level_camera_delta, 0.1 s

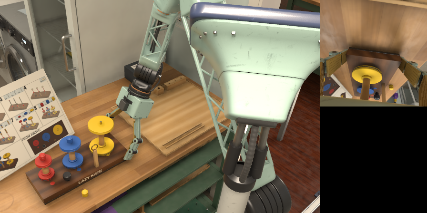R -139 988 995, -36 88 -30, 64 0 -77, 150. Base. Camera 1012, 2 62 79, 100 -4 0

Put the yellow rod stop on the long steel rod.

R507499501501499499490 B500500500
